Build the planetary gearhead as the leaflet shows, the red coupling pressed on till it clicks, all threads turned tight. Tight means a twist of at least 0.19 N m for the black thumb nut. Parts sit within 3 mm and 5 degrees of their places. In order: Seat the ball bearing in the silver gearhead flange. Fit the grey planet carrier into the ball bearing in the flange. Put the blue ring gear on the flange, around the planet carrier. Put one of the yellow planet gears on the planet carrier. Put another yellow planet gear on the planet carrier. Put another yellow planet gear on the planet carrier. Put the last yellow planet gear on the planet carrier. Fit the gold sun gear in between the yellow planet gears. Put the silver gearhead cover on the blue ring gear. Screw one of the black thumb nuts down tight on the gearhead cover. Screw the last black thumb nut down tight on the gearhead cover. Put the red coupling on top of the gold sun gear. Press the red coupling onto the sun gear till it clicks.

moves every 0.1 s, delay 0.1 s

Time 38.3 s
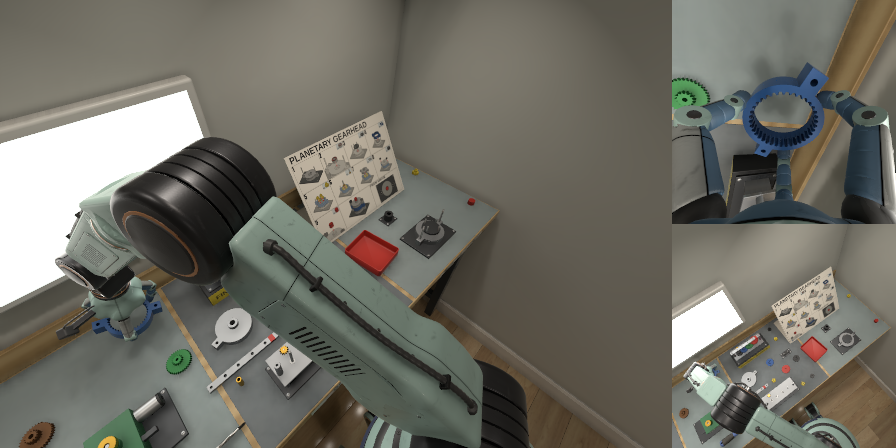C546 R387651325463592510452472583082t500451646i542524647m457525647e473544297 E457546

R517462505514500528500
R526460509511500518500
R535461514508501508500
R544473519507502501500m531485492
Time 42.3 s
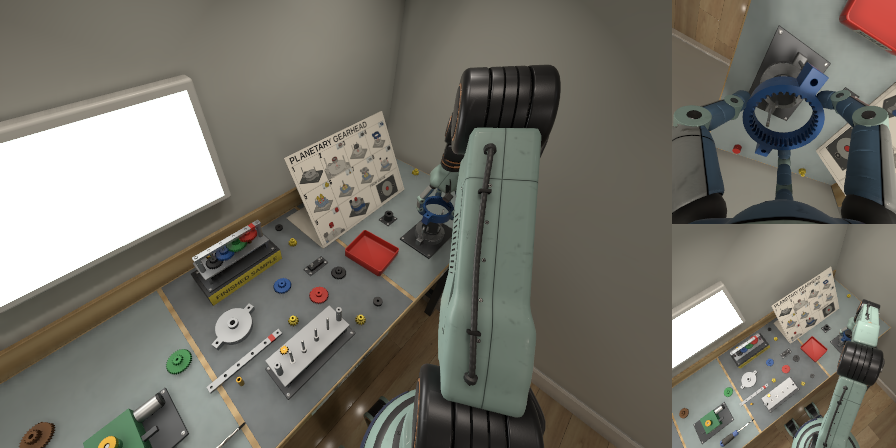C546 R578647407500600500430500572082t500451646i542524647m457525647e553540336 E457546

R500501500
hold
hold
hold
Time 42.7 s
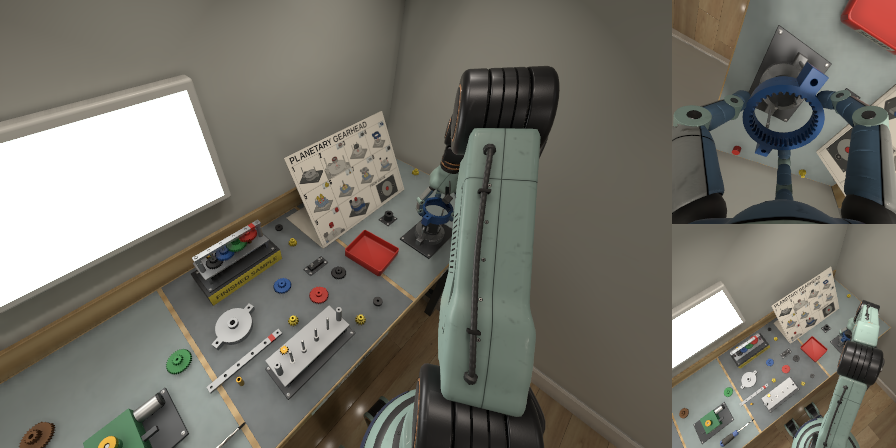C546 R578648407500600501430500572082t500451646i542524647m457525647e553540336 E457546

hold
R500501499499500501500
R500503498
R501505499
R500505500
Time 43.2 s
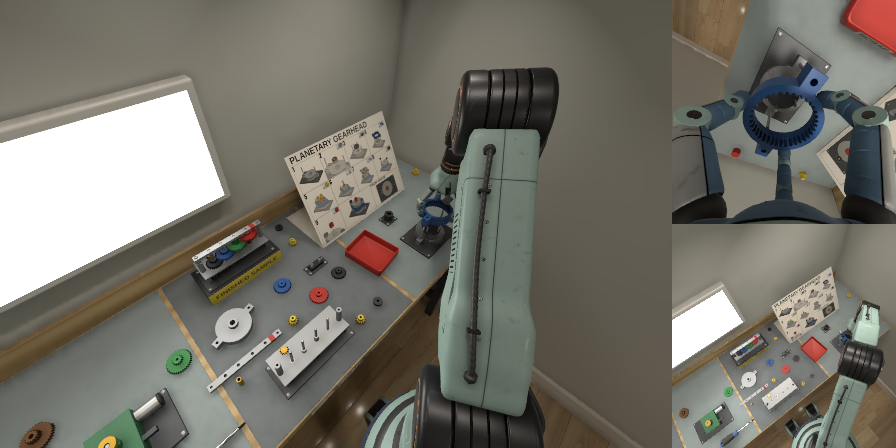C546 R578649407499600500430500572082t500451646i542524647m457525647e553541337 E457546

R500505500
R500505500
R500505500
R500505500
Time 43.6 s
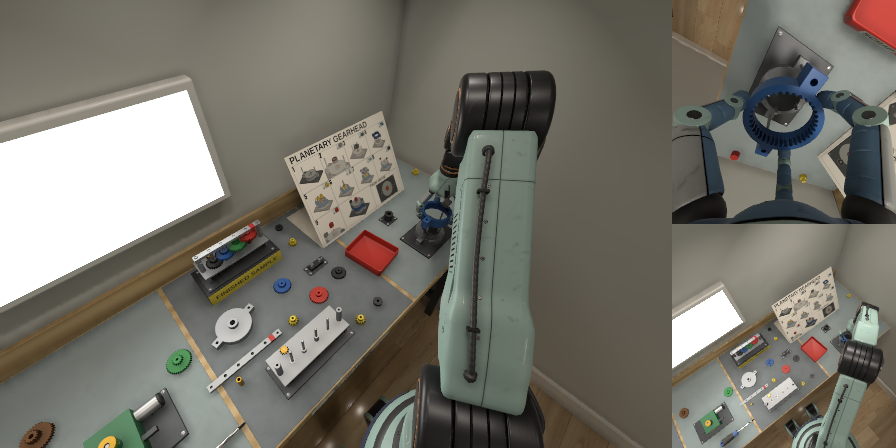C546 R578651407499600500430500572082t500451646i542524647m457525647e553542338 E457546

R500505500
R500506499
R500506499
R500506499
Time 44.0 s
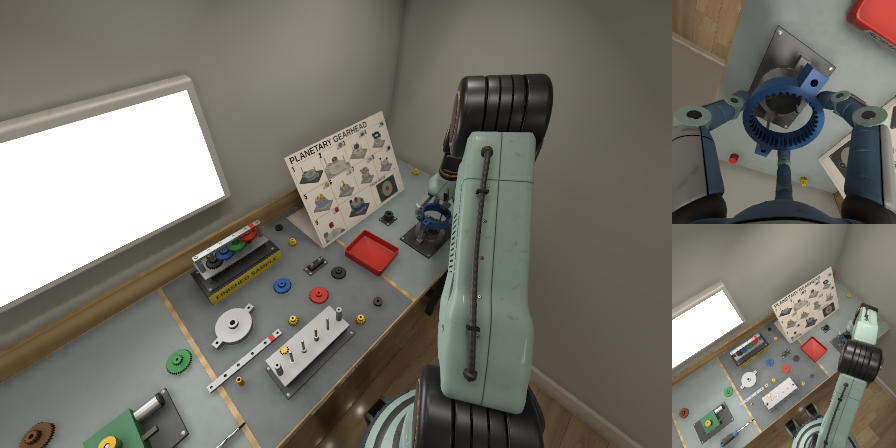C546 R578654407499600500430500572082t500451646i541525646m457525647e554543338 E457546

R500506499
R500505499
R499505499i470484491m531486493
R499506499
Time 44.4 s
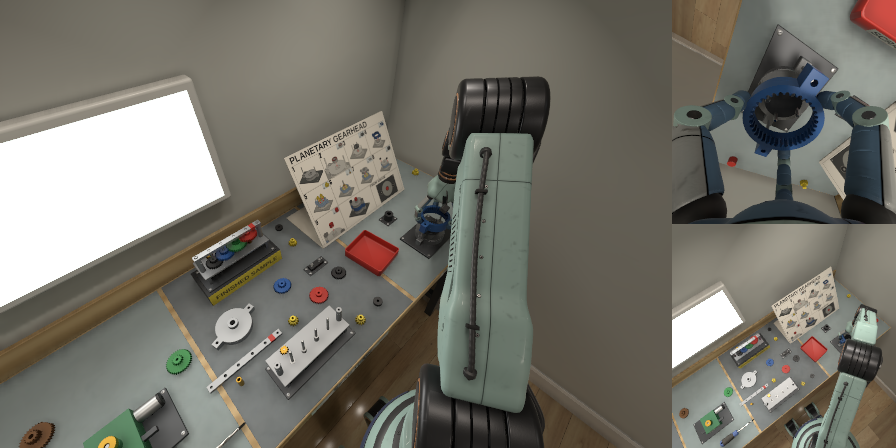C546 R578656407499600500430500572082t500451646i541525646m457525647e554544339 E457546

R500506499
R500505499
R499505500m532485492
R499506500
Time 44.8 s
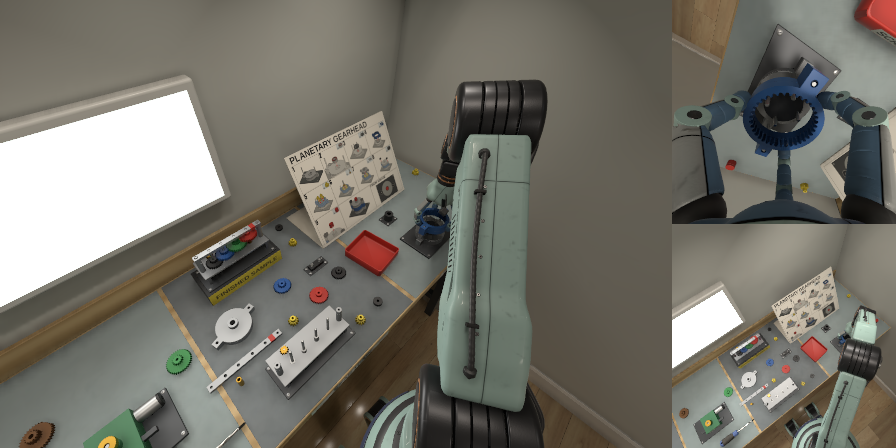C546 R578659407499600500430500572082t500451646i541525646m456525647e554545340 E457546

R500506499
R500505499
R499505499
R499505500
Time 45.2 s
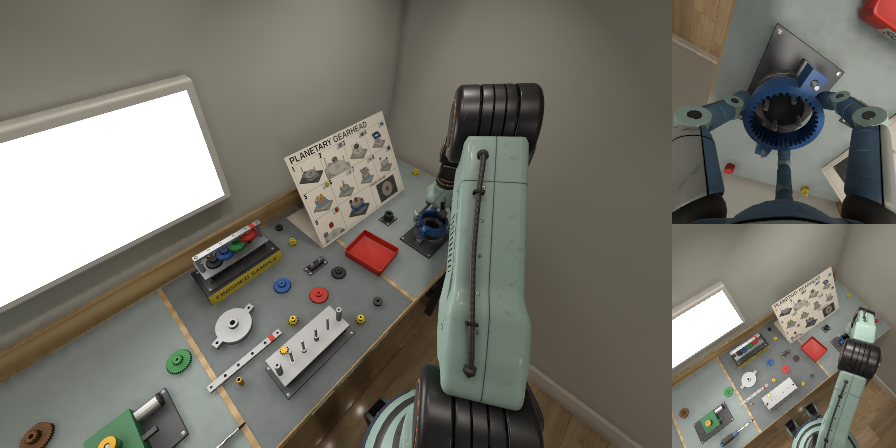C546 R578661407499600500430500572082t500451646i541525646m456525647e554546341 E457546

R499506500
R499506499
R500505499
R499505500
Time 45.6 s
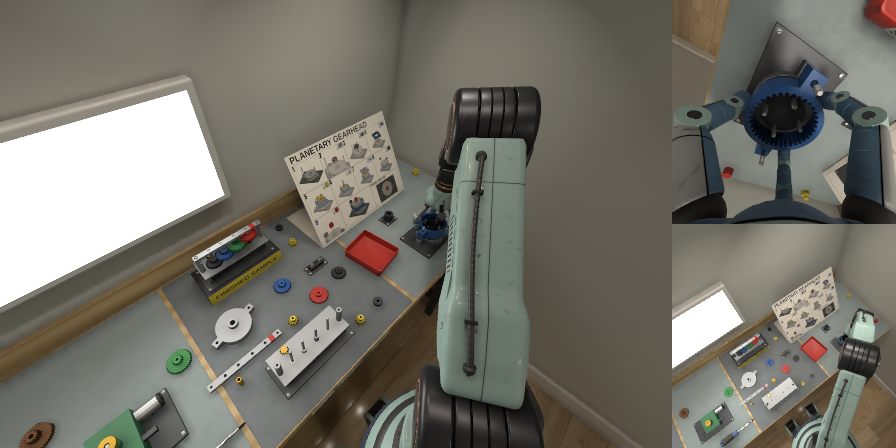C546 R578664407499600500430500572082t500451646i541525646m456525647e554548342 E457546

R499504500
R499503499t500517497i477487494m525489495
Rt500506499i492496499m509496499
Rt500499500i501500500m499500500
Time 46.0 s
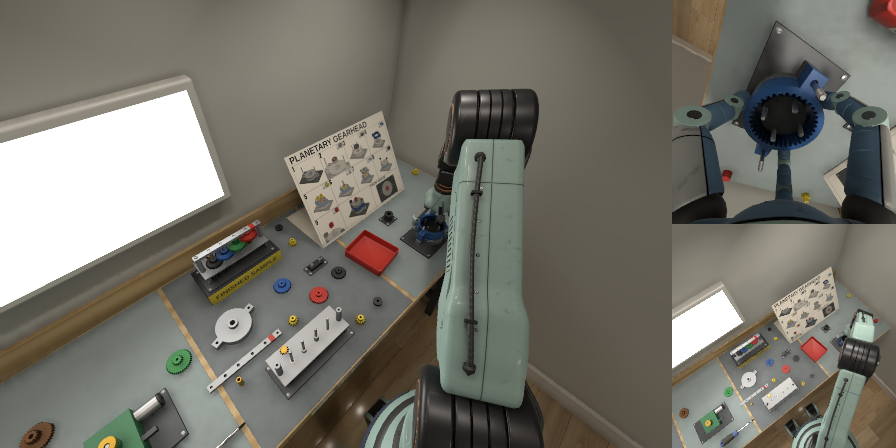C546 R578666406499600500430500572082t500451646i541525646m456525647e555549342 E457546

Rt500497500i503501500m498501500
Rt500495500i504502500m497502500
Rt500493500i507503500m496503500
Rt500495500i505502500m496503500
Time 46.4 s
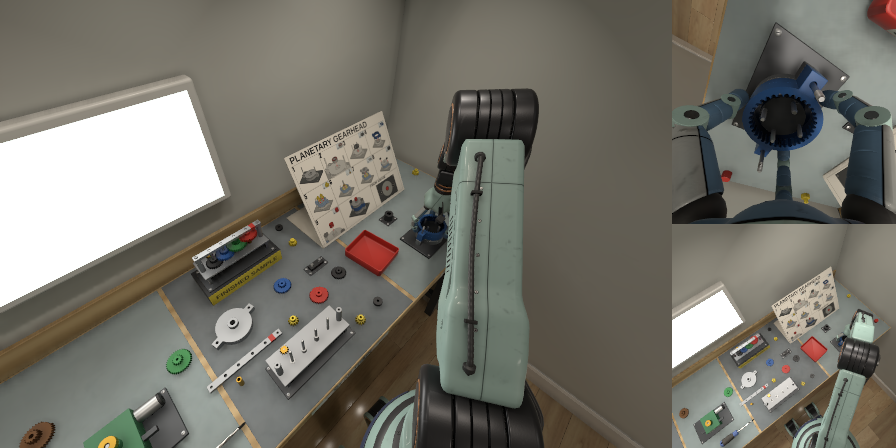C546 R577665406499600500430500572091t500446646i545527646m452527647e555549343 E457546

Rt500498500m499501500
Rm501500500
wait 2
R500488500
R500476500
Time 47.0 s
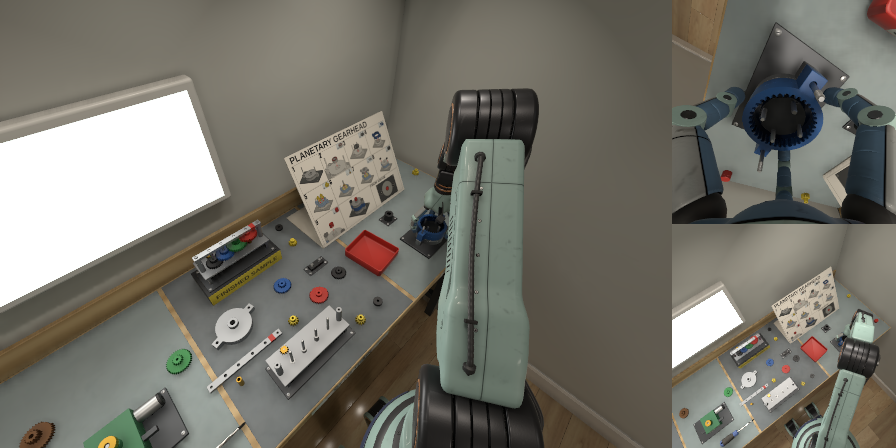C546 R577665406499600500430500572097t500443646i548528646m451529647e555549343 E457546

R500469500
R497466499502500499500t500506500i495497500m505497500
R485462497509500494500t500512500i490494500m510494500
R470461493517501490500i490494500m510494500
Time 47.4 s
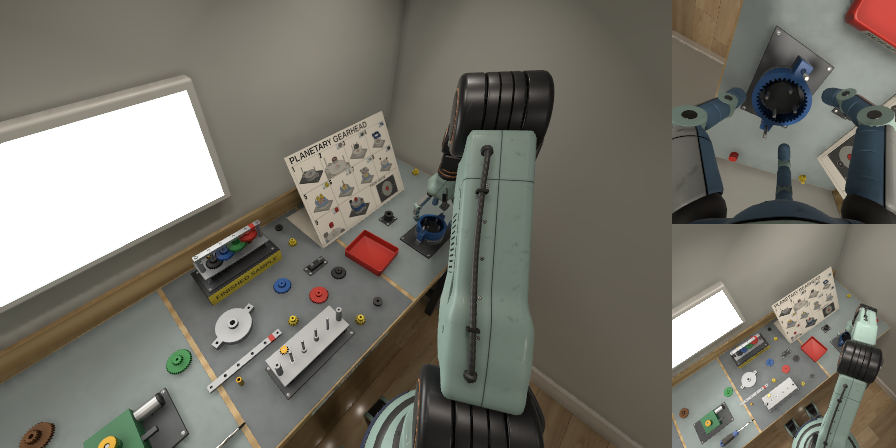C546 R576651406501600503430499572091t500447646i546527646m453527647e553542337 E457546

R456471489524501490500t500511500i490494500m510494500
R447485488528500493500t500511500i490494500m510494500
R442494488523499500500t500511500i490494500m511494500
R439498488514498506500t500512500i490494500m511494500
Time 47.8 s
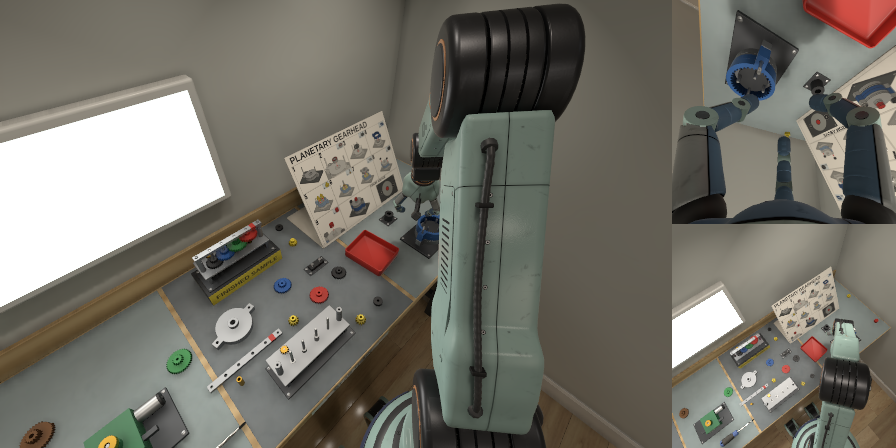C546 R557640403513591538430482569062t500462647i533519647m466520647e539524319 E457546

R439500488504499507500t500512500i490494500m511494500
R439501490494500507500t500512500i490494500m511493500
R439501491482500506500t500511500i489494500m511494500
R438500492473500505500t500505498i493496497m507496497
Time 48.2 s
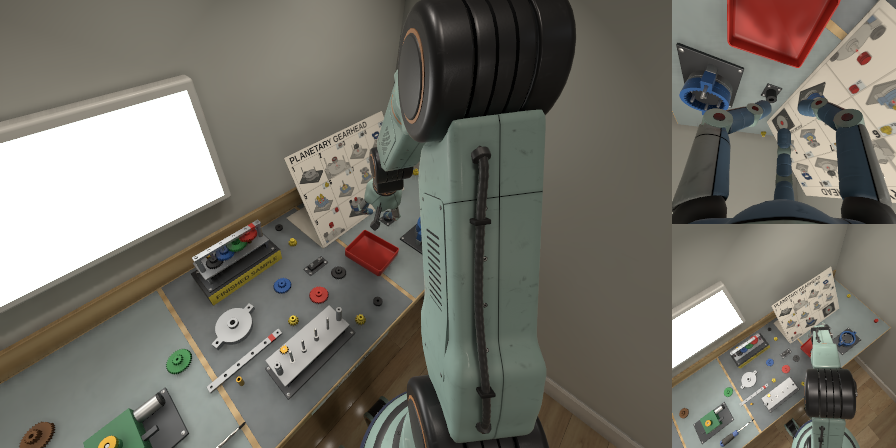C546 R530640398505592539431475568032t500477647i522512647m479512647e530520312 E457546

R439500492471500504500t500504500i496498500m504497499
R438501492474500503500t500506498i493496497m508495496
R439501491484500502500t500513495i484491492m516490492
R438501489t500502499i497498499m503499499
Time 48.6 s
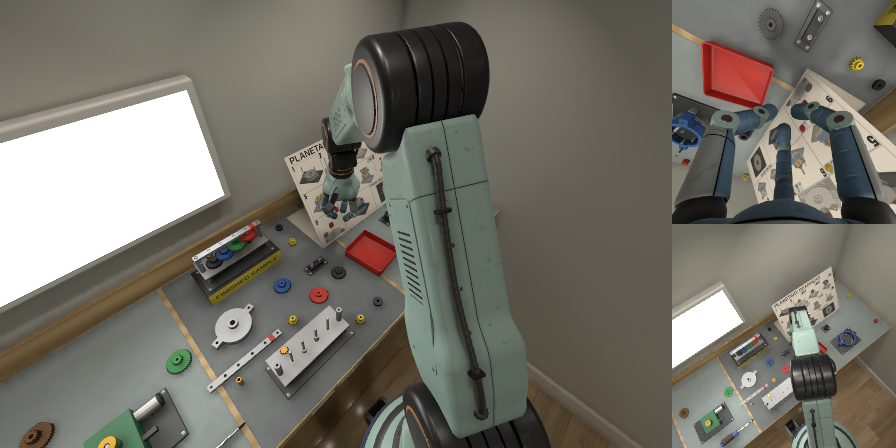C546 R503640393501600503432499574014t500484645i513508645m488507644e521527320 E457546

R439504490t500506498i492495497m507496497
R440509493t500493504i508505505m491506505
R451517500
R464523505
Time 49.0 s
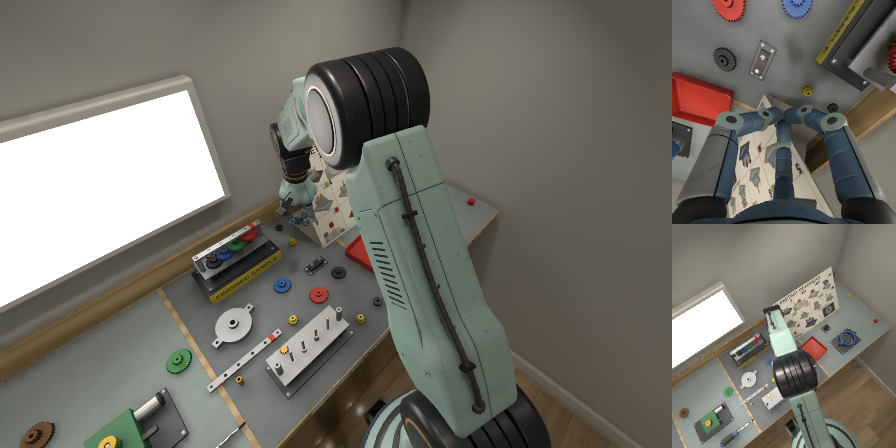C546 R477643389501600500432501574008t500486645i510506644m490506644e510533323 E457546

R478526509
R488528511
R495527513500500501500
R498526513
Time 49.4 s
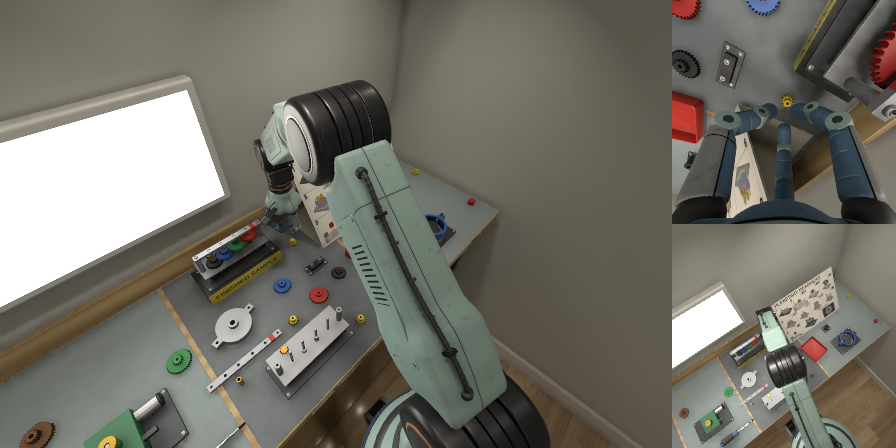C546 R468654393501600500432501574019t500482647i515509647m485509646e503543329 E457546

R500524512
R500518509
R500512506
R500507504
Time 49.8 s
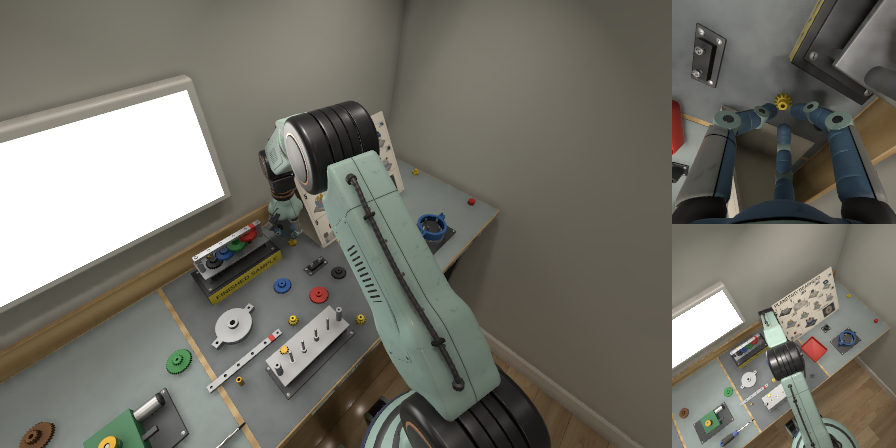C546 R468664398500600500432501574019t500482647i515509647m485509646e501551334 E457546

hold
R500501500
hold
hold
hold
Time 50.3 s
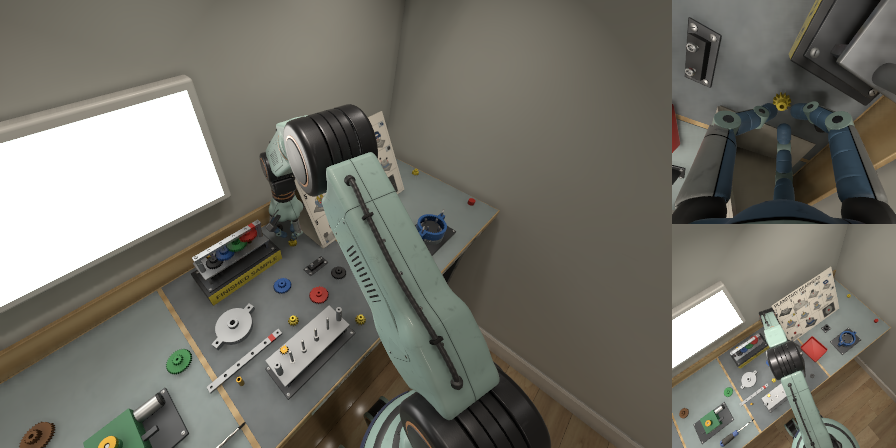C546 R468665398500600500432500574019t500482647i515509647m485509646e501553336 E457546

R502508500
R503515499
R502518499
R501516500
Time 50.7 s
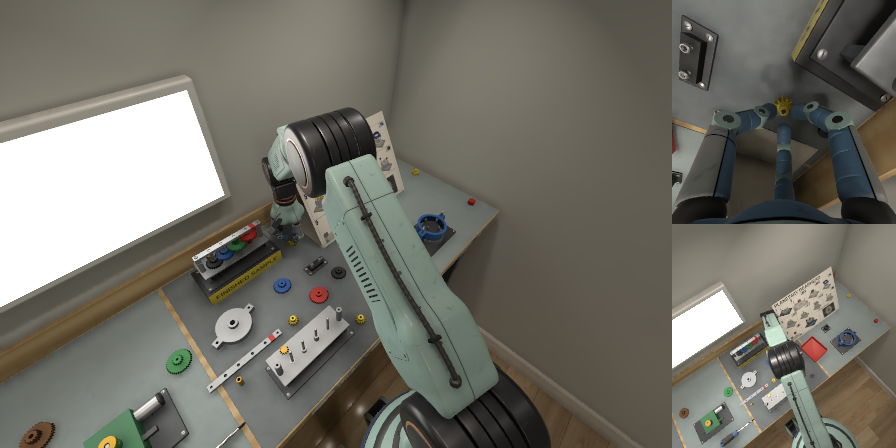C546 R469669398500600500432500574019t500482647i515509647m485509646e501554336 E457546

R500510500
hold
hold
Rt500506500i496497500m504498500
hold
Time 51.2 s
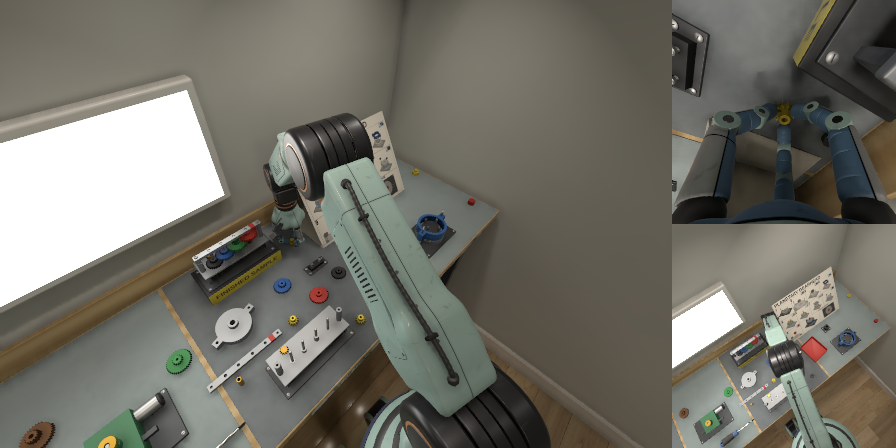C546 R469673398500600500432500574019t500482647i515509647m485509646e500556338 E457546

Rt500506500i496497500m504498500
Rt500506500i495497500m500499500
Rt500501499i495497499m500500499
Rt500504498i495498498m505497498
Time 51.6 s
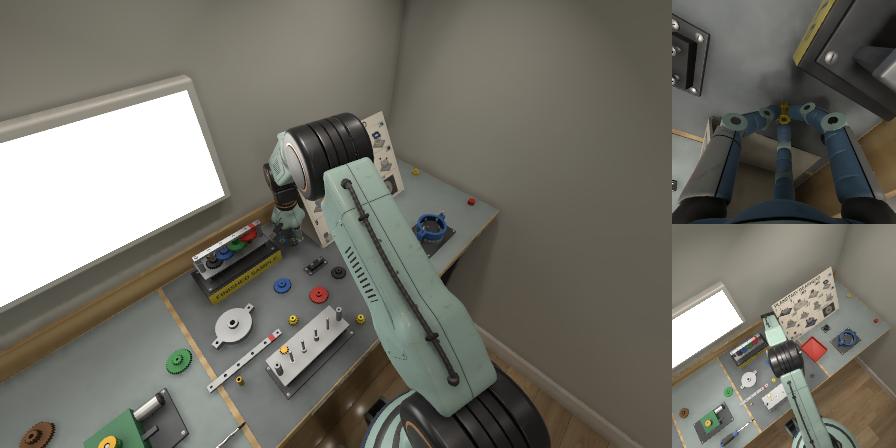C546 R469672398500600500432500574012t500488648i513507648m486508647e500556338 E457546

Rt500508495i491495494m510494495
Rt500512494i486492491m515491492
Ri485492490m516491491
Rt500512494
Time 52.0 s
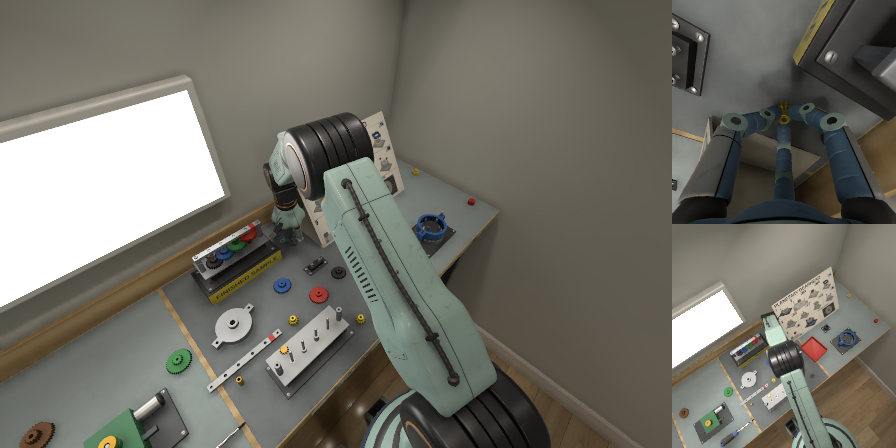C546 R469672398500600500432500574011t500489647i512507647m486508647e500556337 E457546

hold
hold
R500488500501500501500
R500473500503500502500
R502461498513500505500i488494493
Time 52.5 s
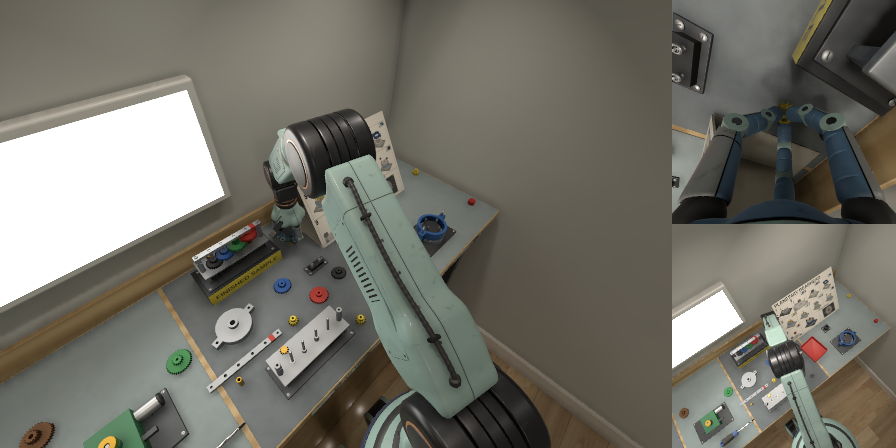C546 R469669398499600501432498574007t500490646i510505645m488508646e501555336 E457546

R504456496523499509500
R506456494529499513500
R508461494529499514500
R512460493529499514500
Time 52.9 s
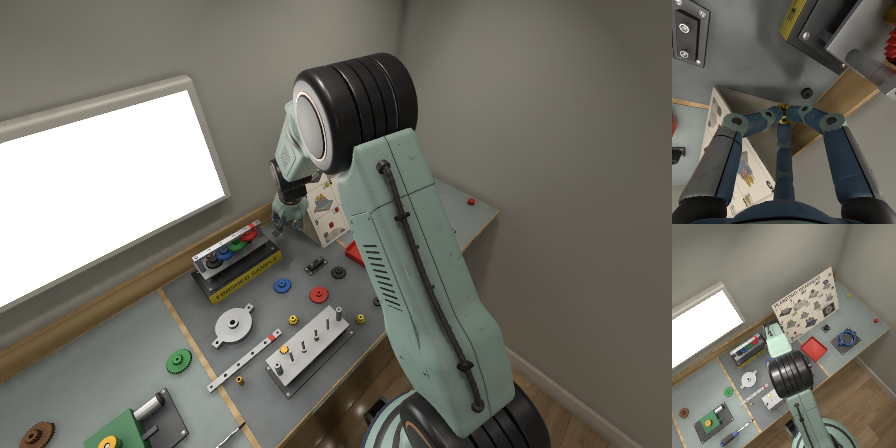C546 R470650398484592536435463566007t500490646i510505645m488508646e507534323 E457546

R518458490528499512500
R529459485519499505500
R540465482509500498500
R547478479503501494500
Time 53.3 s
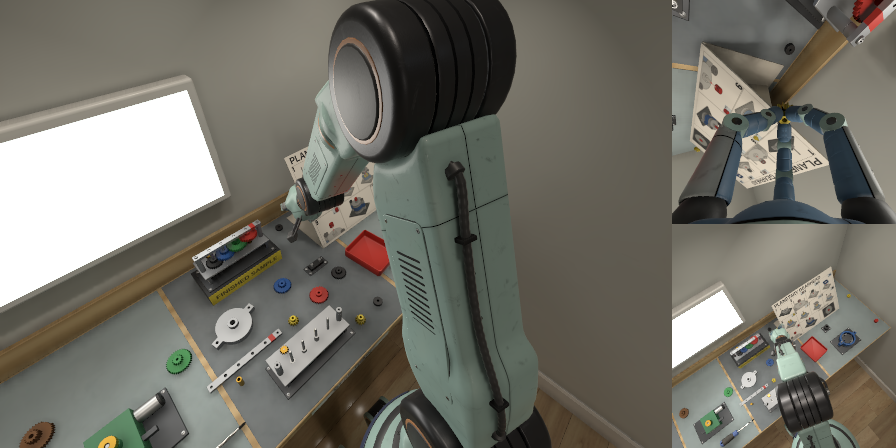C546 R480632393473573563440436548007t500490646i510505645m488508646e517519306 E457546

R552491478501502492500
R556498481500502490500
R558501484500502489500
R560502489500502488500
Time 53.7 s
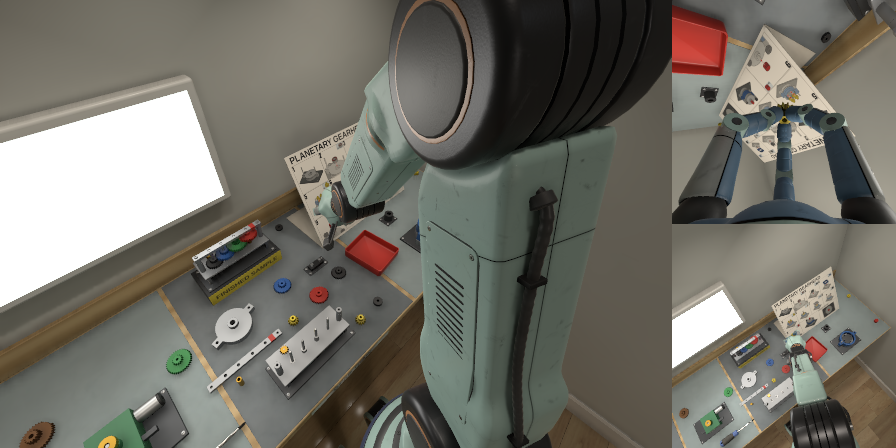C546 R503628384483574565433442547007t500490646i510505645m488508646e526512293 E457546

R561501495500503487500i489495494m514491492
R562501503500503487500
R561501511500503487500
R559502520500504487500
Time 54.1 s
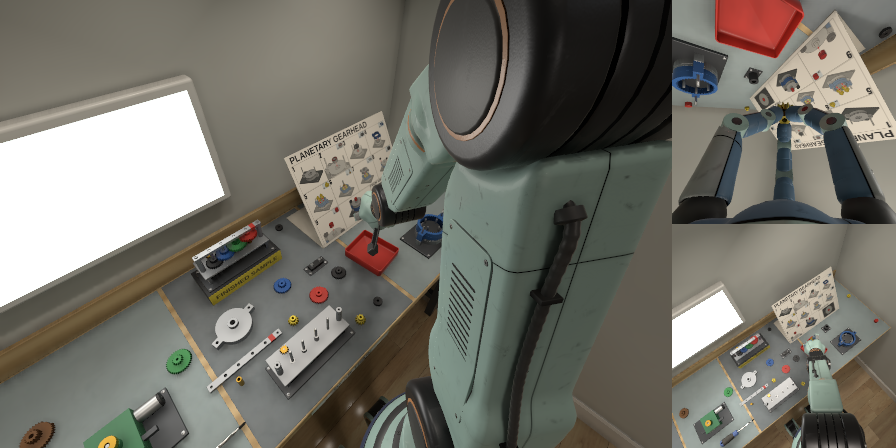C546 R529628382498575567426454549007t500490646i510505645m488508646e530510289 E457546

R556501527500503488500
R554501533500503489500
R550502537498502491500
R547506538487502493500
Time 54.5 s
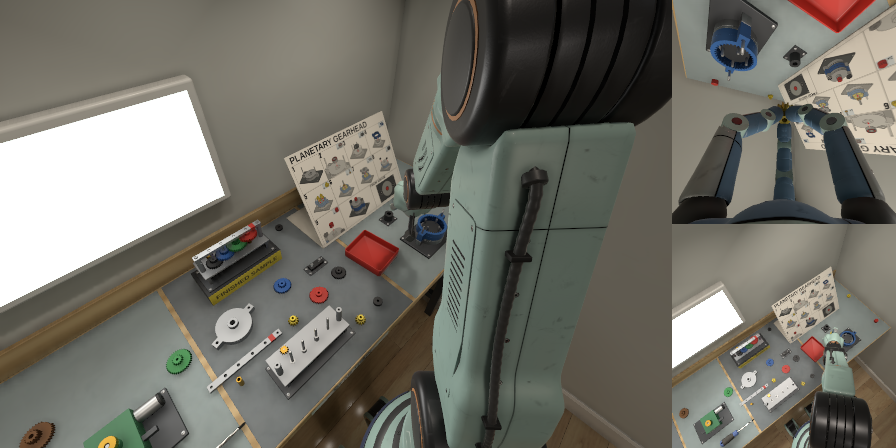C546 R552628394512574566421467551007t500490646i510505645m488508646e533513298 E457546

R543511536475503496500
R535517529469502500500
R528524523467501504500
R520532516470500509500
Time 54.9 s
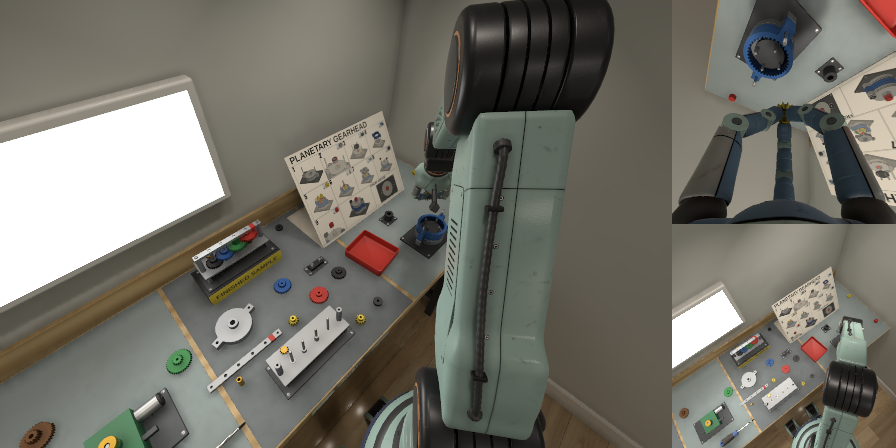C546 R569635407515593534421490561007t500490646i510505645m488507646e540522316 E457546

R514537511474499513500t500511494i489495495m514490492
R507532506483499510500
R502524502492500504500
R500515500497500501500
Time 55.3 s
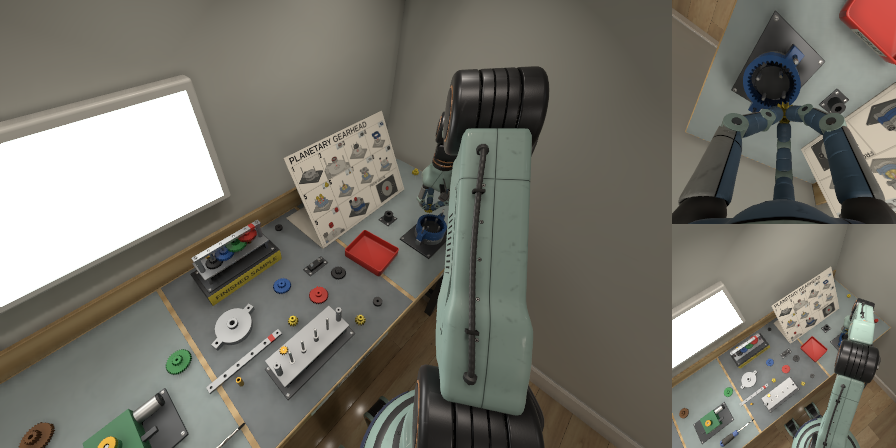C546 R573649411501600502421499562007t500490646i510505646m488507646e550541337 E457546

R500509500
R501504501
R501501500500500500500
hold
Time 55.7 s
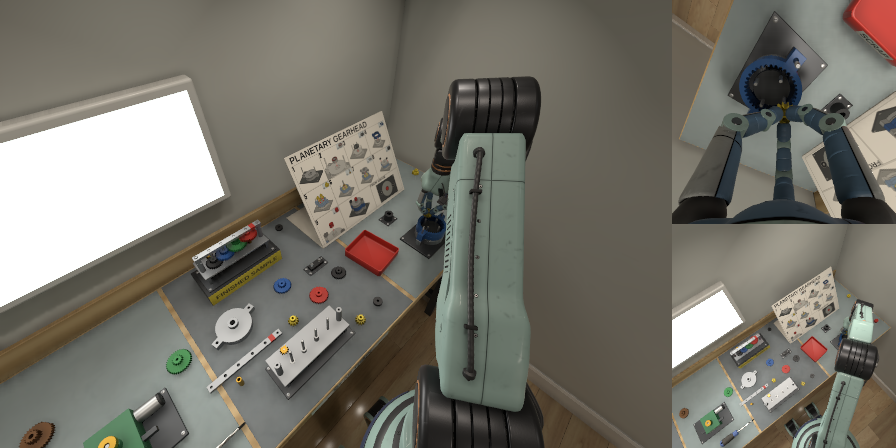C546 R574652411500600500421500561007t500490646i510505646m488507646e552544340 E457546

R500500500
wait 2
R500501500501502500500
R500503499502505500500
R500504498502505500500
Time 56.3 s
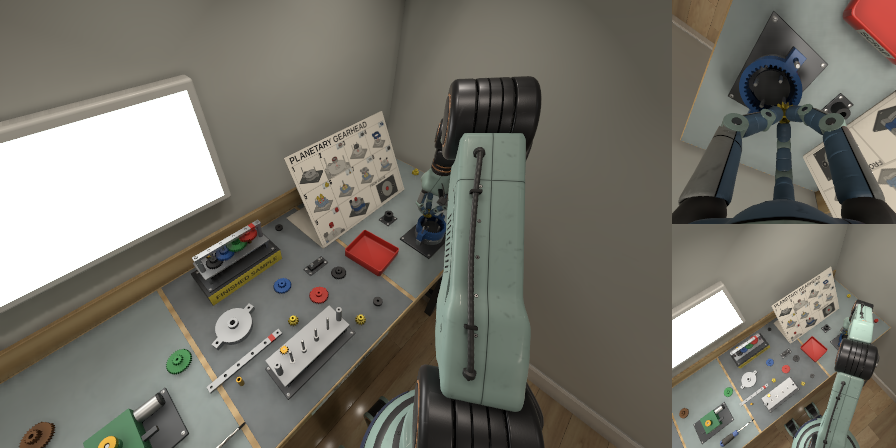C546 R574653411500600501423500563007t500490646i510505646m488507646e552544340 E457546

R500505499
R500505500
R500505501
R500505500
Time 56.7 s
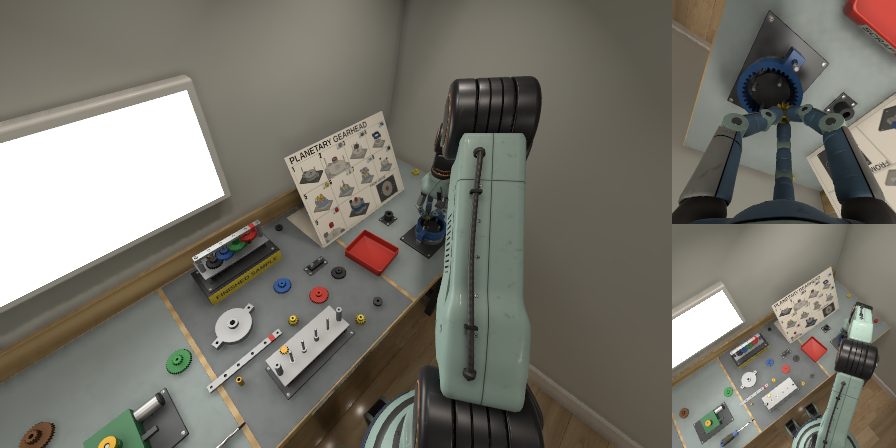C546 R574655411500600502425499566007t500490646i510505646m487507646e552544340 E457546

R500505500
R500505500
R500505500
R500505500
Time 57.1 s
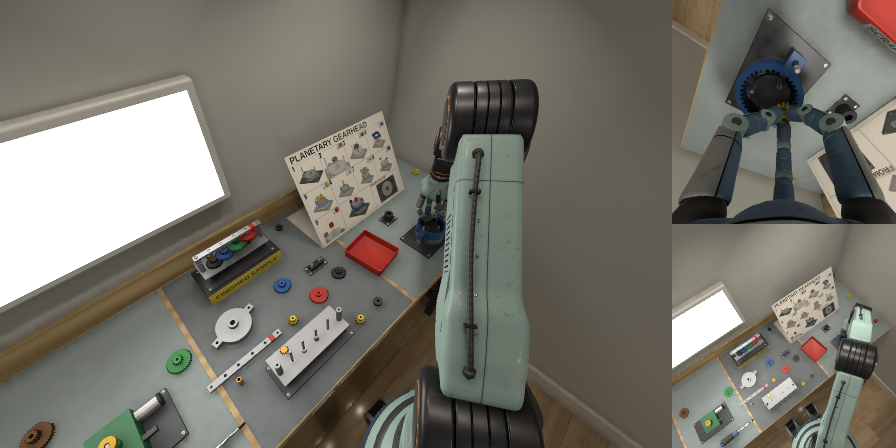C546 R574657411500600502425499566007t500490646i510505646m487507646e552545341 E457546

R500505500
R500505500
R500505500
R500504500
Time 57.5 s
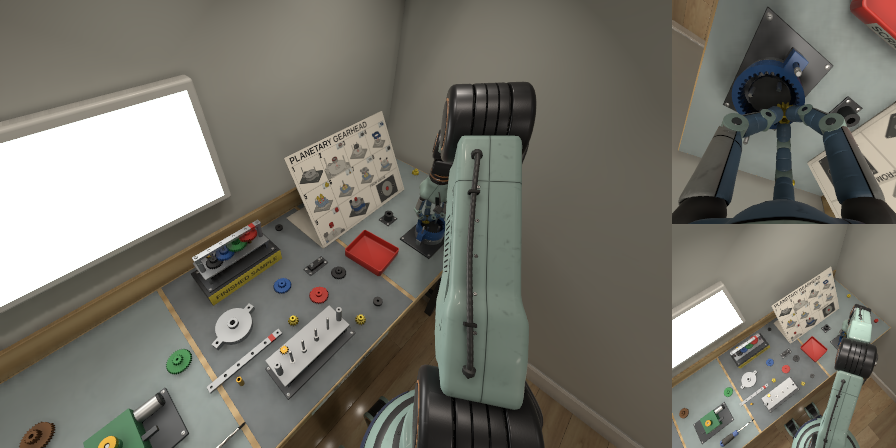C546 R574659411500600502425499566007t500490646i510506646m487507646e552546341 E457546

R500503500t499511494m515491491
R500502500t500506497i495497497m508496496
Rt500499500i499500500m500499500
Rt500498500i502501500m498501500
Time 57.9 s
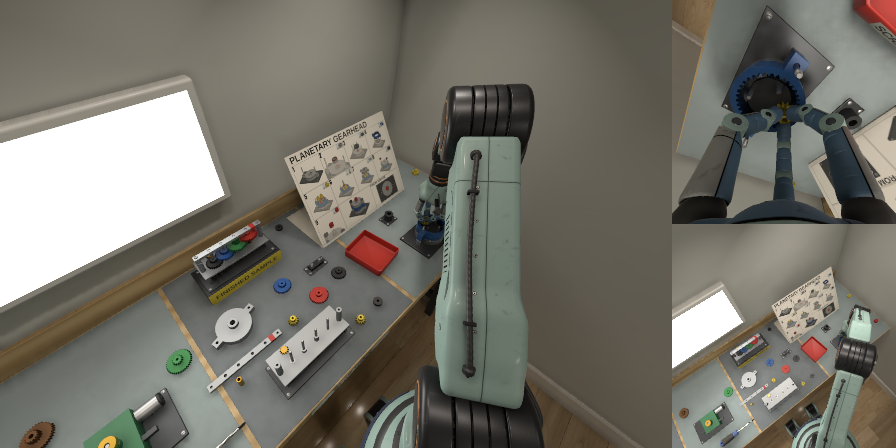C546 R574660411500600502425499566008t500490646i510506646m487507647e552547342 E457546

Rt500496500i503502500m496502500
Rt500494500i505503500m496503500
Ri505503500m497502500
Ri503502500m501500500
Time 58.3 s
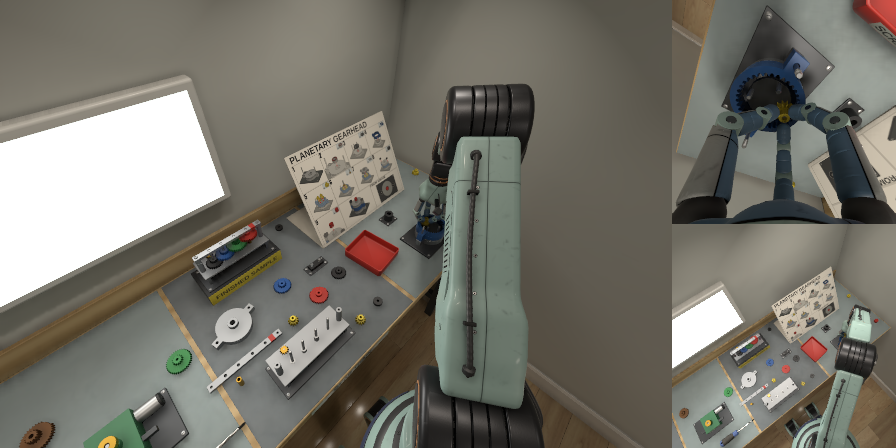C546 R574660411500600502425499566018t500484647i514508646m483509647e552547342 E457546

Rm501499500
hold
hold
R500489500
R498478499
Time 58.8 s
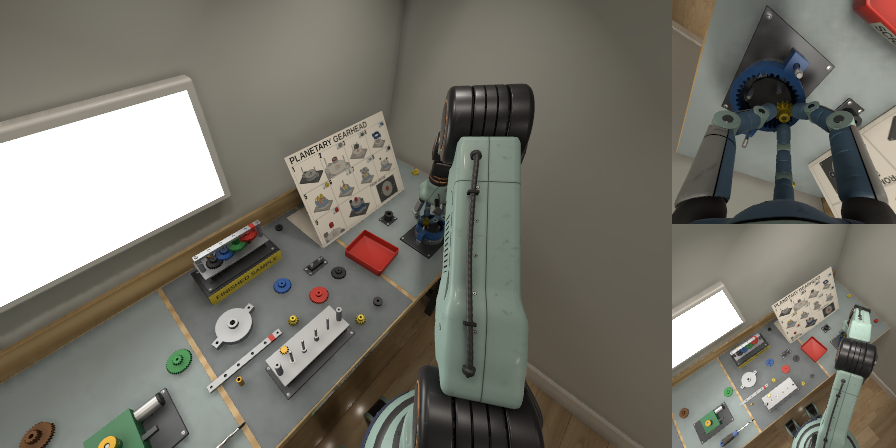C546 R574660411500600502425499566020t500482647i516509646m484509647e552547342 E457546

R487473497505498497500
R474474496510495494500m501500500
R466479495517493491500
R465485494524492489500
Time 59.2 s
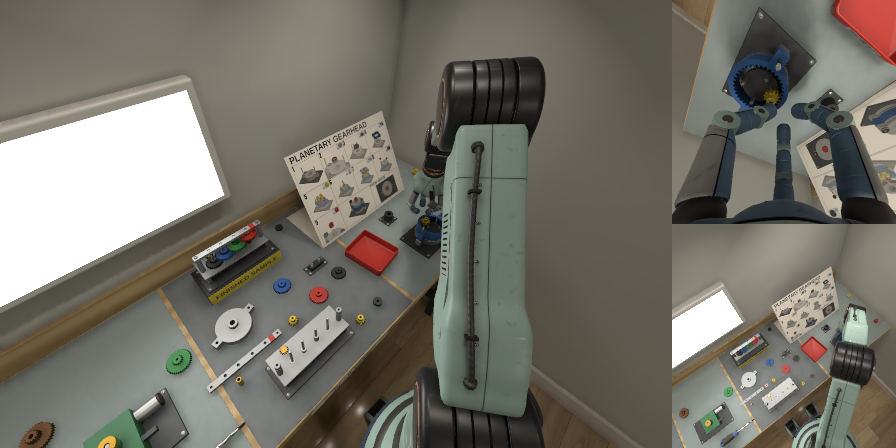C546 R567649410506599514421497562020t500482647i516509646m484509647e547538335 E457546

R464488493529492492500
R463489493531493497500
R460488493529492501500
R454487492525490502500
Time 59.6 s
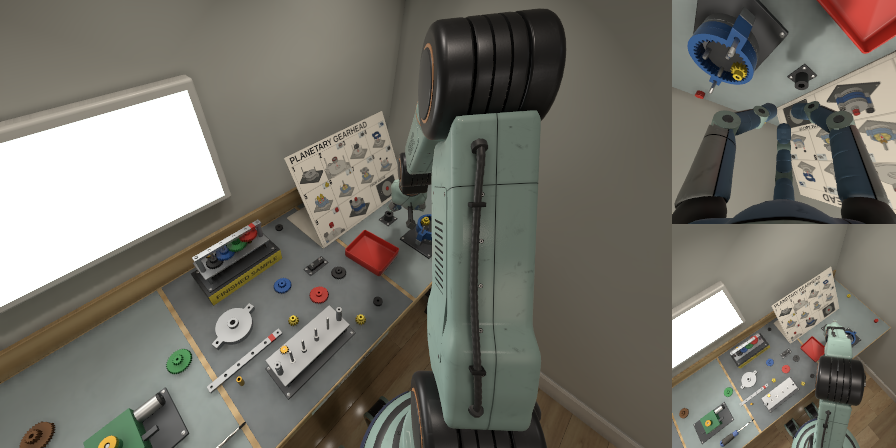C546 R551643408511583555414480547020t500482647i516509646m485509647e536525321 E457546

R449485493515489501500
R450485494505488500500
R460488495500491501500
R472491497499494501500
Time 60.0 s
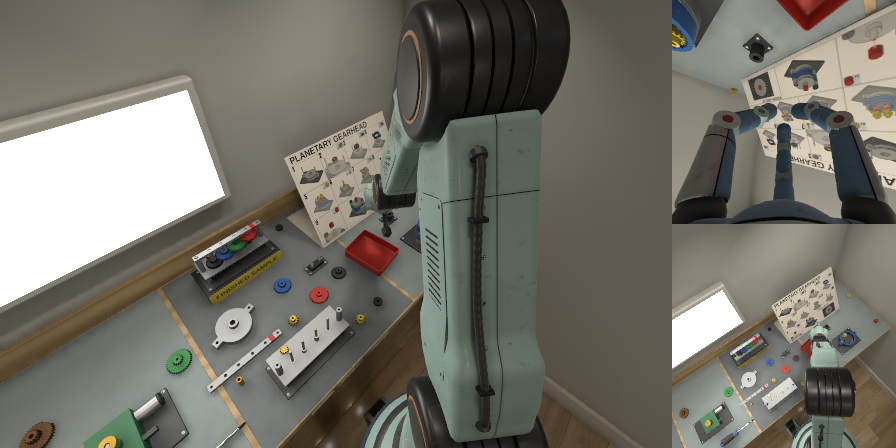C546 R530637405500571570408472528020t500482647i516509646m485509647e530520313 E457546

R485495499500497501500
R495499500
hold
hold
